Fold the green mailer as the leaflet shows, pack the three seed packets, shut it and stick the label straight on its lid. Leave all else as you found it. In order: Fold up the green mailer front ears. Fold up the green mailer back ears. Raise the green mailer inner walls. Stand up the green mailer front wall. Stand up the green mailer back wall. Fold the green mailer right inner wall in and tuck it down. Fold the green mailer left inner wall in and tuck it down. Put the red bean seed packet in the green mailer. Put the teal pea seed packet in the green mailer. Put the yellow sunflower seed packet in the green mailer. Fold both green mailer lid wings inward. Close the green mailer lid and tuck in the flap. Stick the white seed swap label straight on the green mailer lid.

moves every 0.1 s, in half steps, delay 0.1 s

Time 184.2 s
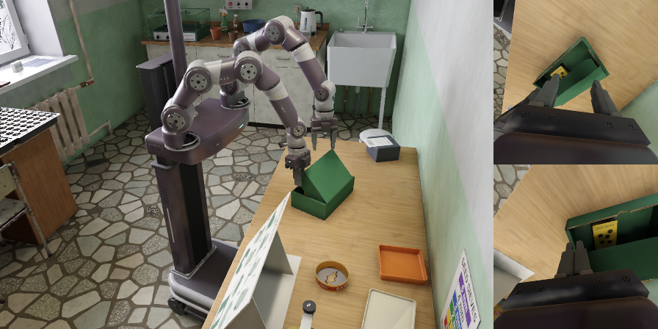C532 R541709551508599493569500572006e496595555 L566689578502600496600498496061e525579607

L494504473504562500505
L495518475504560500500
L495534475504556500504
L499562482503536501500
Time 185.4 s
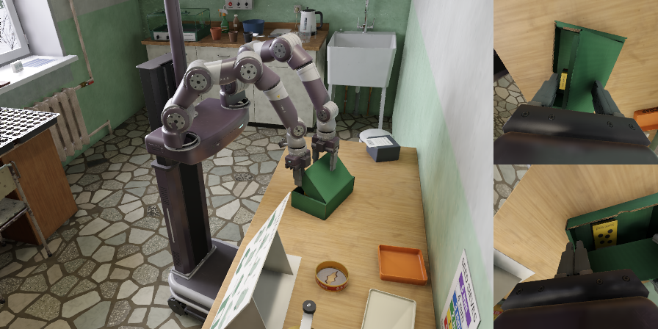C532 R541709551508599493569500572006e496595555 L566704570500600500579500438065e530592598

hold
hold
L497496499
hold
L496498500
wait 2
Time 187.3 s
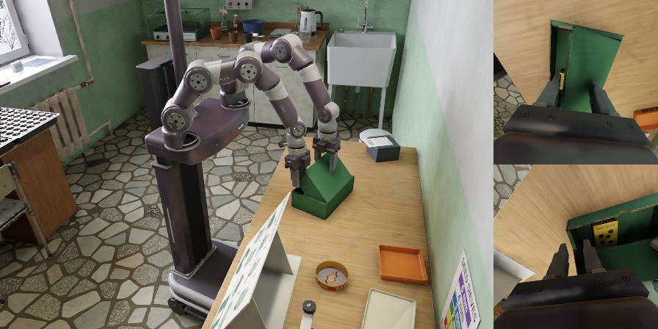C532 R540708551507599493569500572030e496595555 L566705569500600500578500438055e531593597

R457416505
R448424497
R441458484504498503500 L493506504498500496500
R434490475508494502500 L489514506494500494500
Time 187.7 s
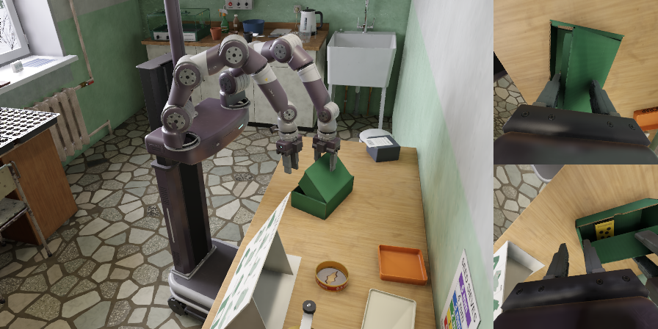C532 R532693552509599493569499572030e486582555 L566705570500600499578499438055e531593597

R432508471508494502500 L488518507494500494500
R433510473508494502500 L489518509496500493500
R431510474509494504500 L489520509493500492500
R432510471508494502500 L488522507492500490500
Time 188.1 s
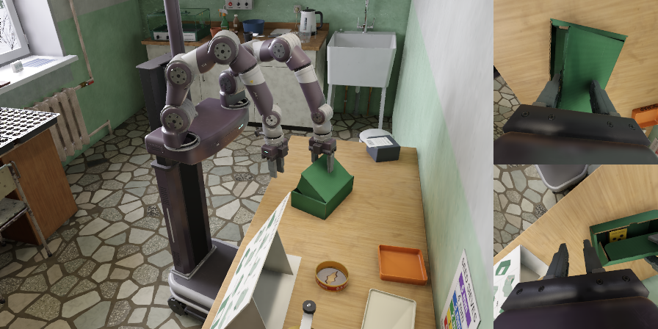C532 R518694546507600500565495576030e479577550 L564708571506600495578492438056e530592598

R433510473508494502500 L489522506493500492500
R436508476508494502500 L489520506496502493500
R462504484505496502500e484500488 L487520509499502498500e510506492
R488502495 L482518512503500505518
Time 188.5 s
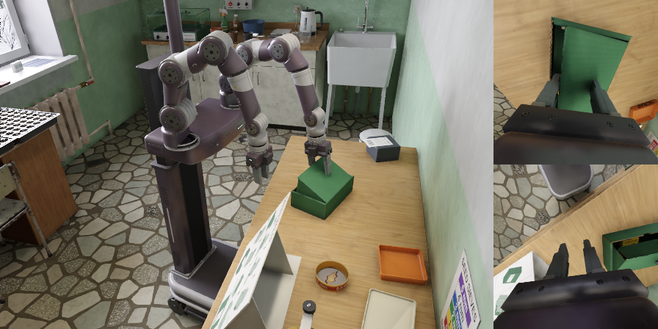C532 R504696540506600507562491578030e473576544 L563712572513599490577483439057e529593599

L477516517507500508500
L480510518507500508520
L484506513
hold
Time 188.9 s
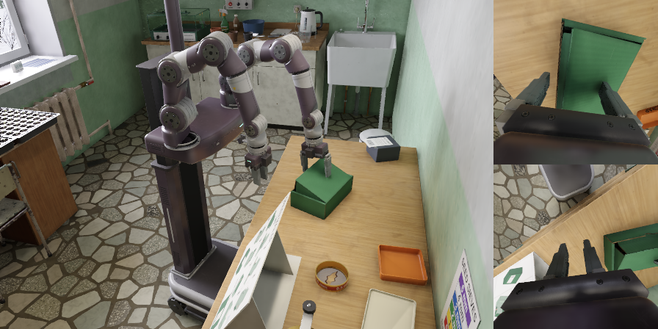C532 R504697540506600507562491578030e473576544 L559715575509599492578488439094e530593598

L495502503
hold
hold
L494510506506500506500
L493518508509498511500
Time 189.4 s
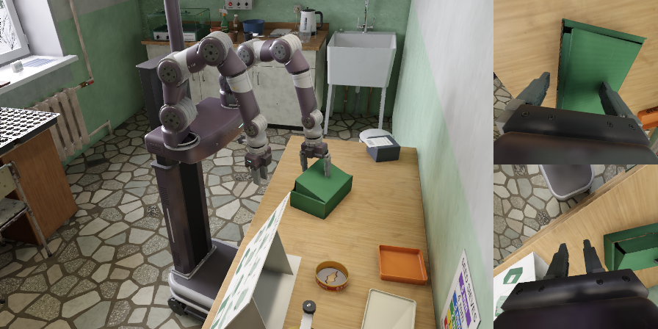C532 R504696540506600507562491578030e473576544 L559715575509599493578489439094e530593598

L495520507509498513500
R498498501 L496518505509498513500
L499518503
L499520503
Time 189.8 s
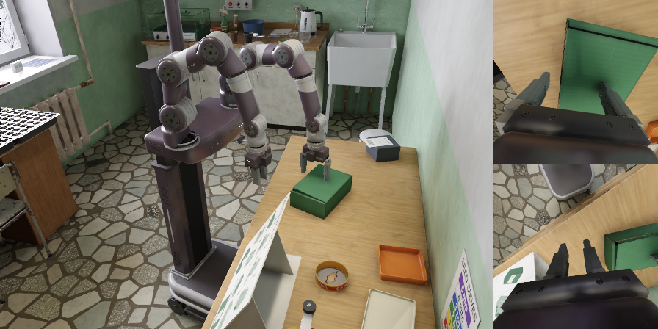C532 R504696540506600507562491578030e472576544 L558719576500600499579499439094e533597596

hold
L501506502
hold
hold
L505460504503498501500
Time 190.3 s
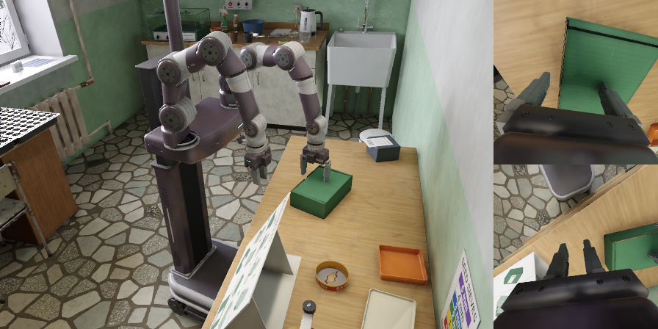C532 R504696540506600507562491578030e473576544 L558720576501600499579499439093e534599596

L516420509501494497500
L547414520497486490500
L575434529494480485495
L593452536490476482500
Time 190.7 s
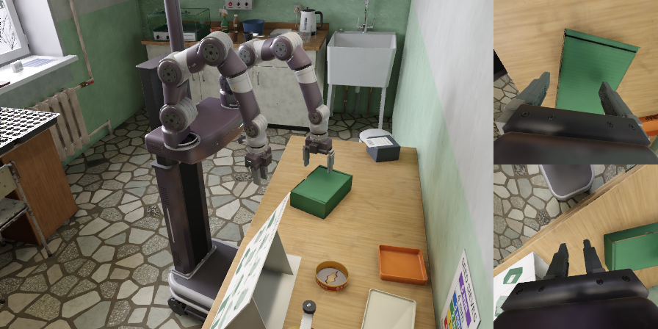C532 R504696540506600507562491578030e472576544 L563708578504600498582496443094e531590601

L604462539489474481495
L605464541491472480500
L604462543493472479496
L594458546493474479500
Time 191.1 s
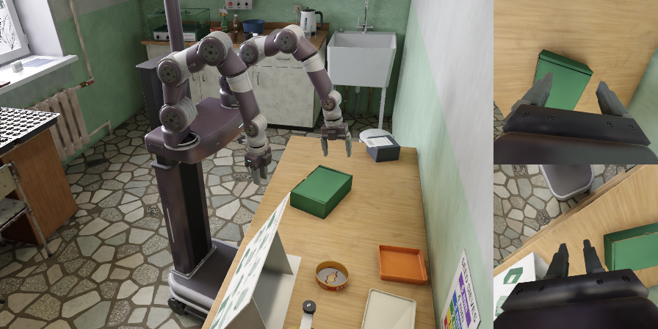C532 R504696540506600507562491578030e472576544 L584700586518598493590481460084e535588610

L592450552493474479495
L585446556496476480500
L580444563496476480497
L573448574497476481500
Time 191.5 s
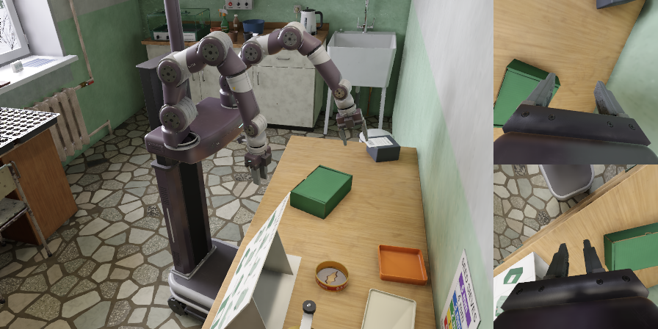C532 R504696540506600507562491578030e472576544 L604691597532594493592467479075e538587617

L562456584499476485497
L551472593499476489500
L546486600500476491500
L542510600501478493500
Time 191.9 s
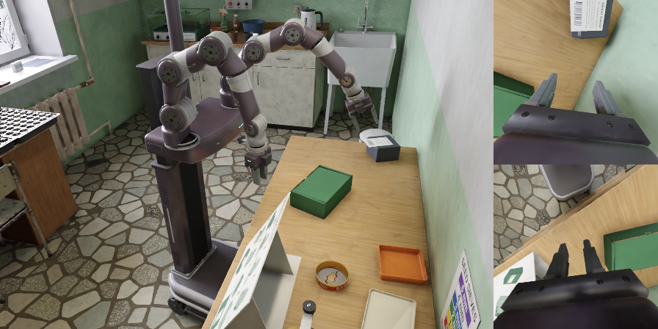C532 R504696540506600507562491578030e472576544 L618682614543590498590457496069e540586626

L538530598500480496500
L534544595502480499500
L532546587502482499500
L518530554
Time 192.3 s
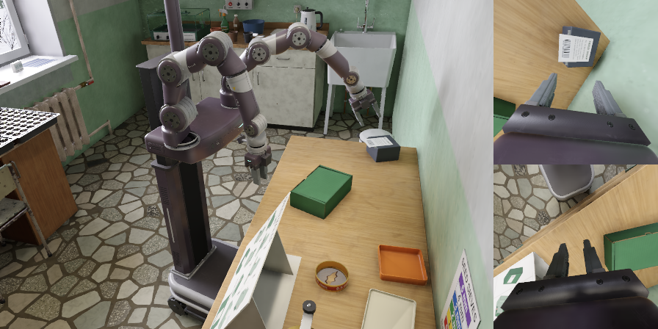C532 R504696540506600507562491578030e472576544 L627688635544589504589455510069e546593635

L503510519501496497500
hold
hold
hold
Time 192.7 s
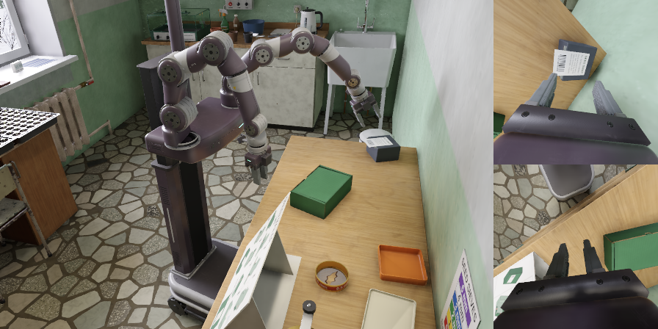C532 R504696540506600507562491578030e472576544 L629692642545589507588454514069e548597638

hold
L500534500
L499568498500502500500
L501584497500504500500
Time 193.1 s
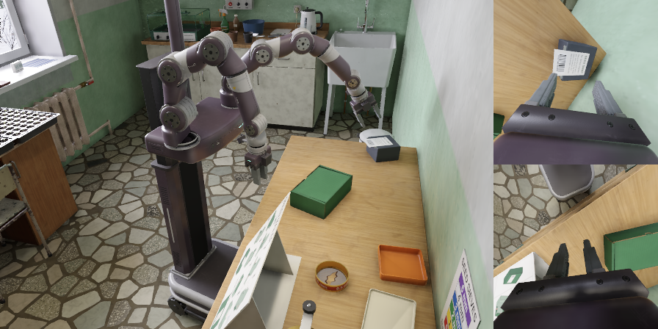C532 R504696540506600507562491578030e472576544 L629695642545589507588454514069e549599638

L505580497
L513578499
L522574502
L518550504
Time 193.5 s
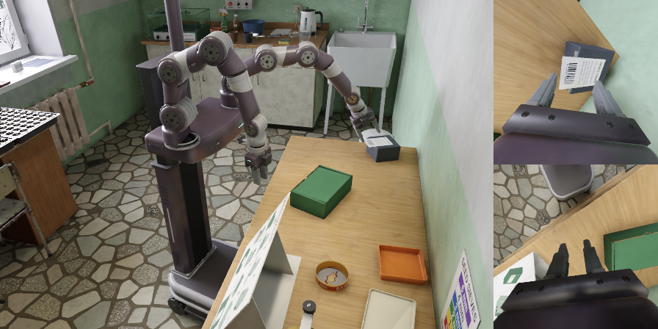C532 R504696540506600507562491578030e472576544 L631713642545589506588455513069e554613638

L510526501
L504506500
hold
hold
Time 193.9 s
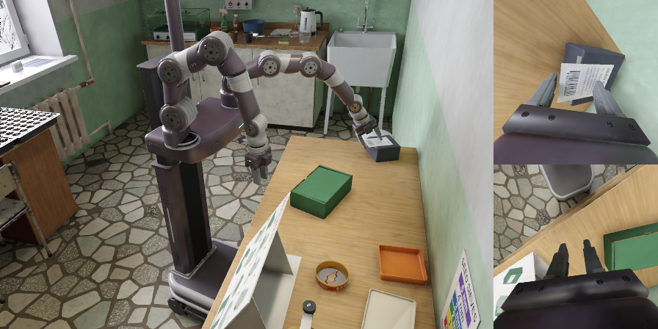C532 R504696540506600507562491578030e472576544 L634721642545589506588455513069e556621638

hold
L503498501
L506496503
L504488503
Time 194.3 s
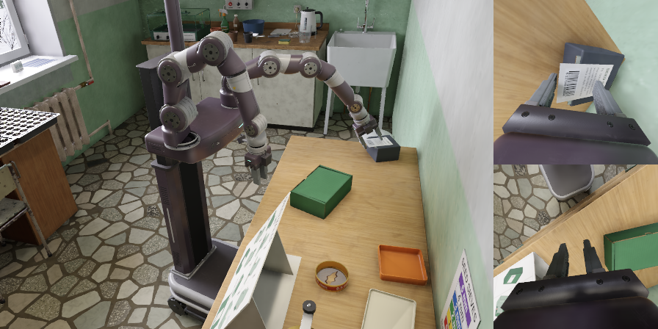C532 R504696540506600507562491578030e472576544 L635721642545589506588455513069e557622638

L498478501
L497474499
L497476499
L502476499
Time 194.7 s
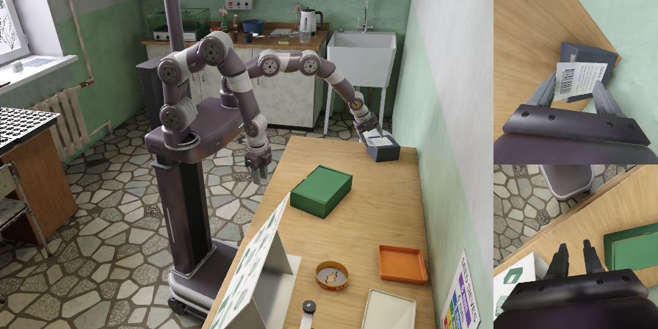C532 R504696540506600507562491578030e472576544 L635717643545589506588454512069e556620639

L504476500
L505476502
L508476502
L510478501
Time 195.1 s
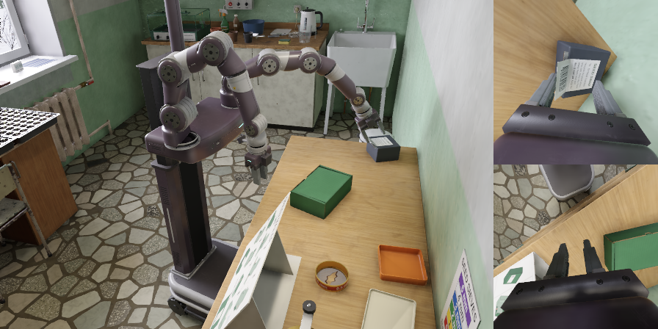C532 R504696540506600507562491578030e472576544 L637712643545589506588454512069e556617639

L510482501
L510484501
L508486502
L502494499
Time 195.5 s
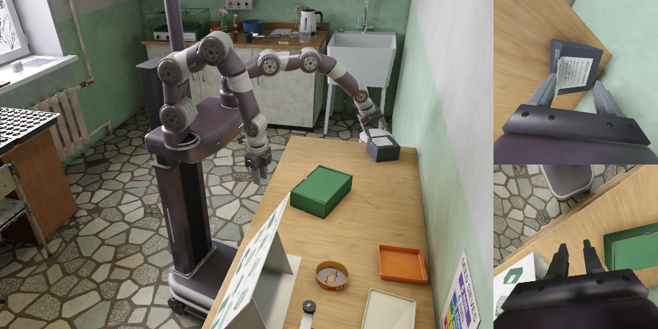C532 R504696540506600507562491578030e472576544 L640709643545589506588454512069e556617639

L493502499500500500485
L487506498
L485506497500500500485
L485506497
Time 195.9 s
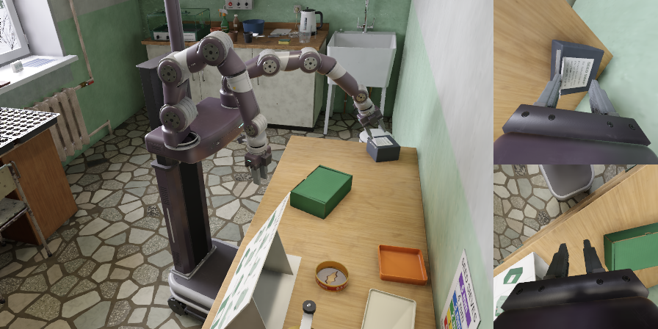C532 R504696540506600507562491578030e472576544 L639710643545589506588455512042e556617639

L485506497500500500486
L485506497
L483504498500500500487
L480506497
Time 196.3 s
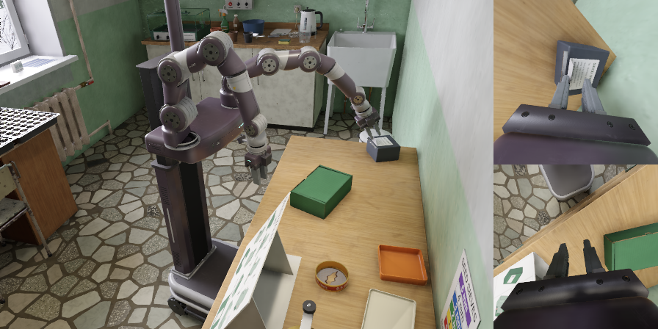C532 R504696540506600507562491578030e472576544 L636712643545589506588455512015e556616639

L482504496
L487502498
hold
L497498499
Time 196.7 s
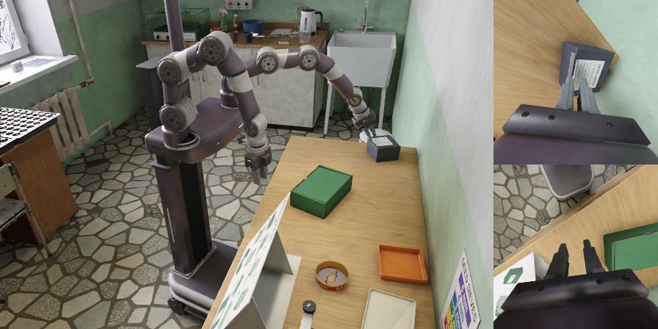C532 R504696540506600507562491578030e472576544 L633713642545589506588455513014e555614638

L497498499500500500486
hold
hold
hold
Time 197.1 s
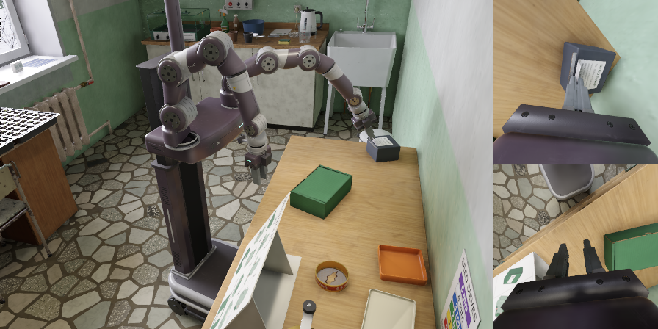C532 R504696540506600507562491578030e472576544 L633713642544589506589455513000e555614639

hold
hold
L510470501501500497500
L517442502
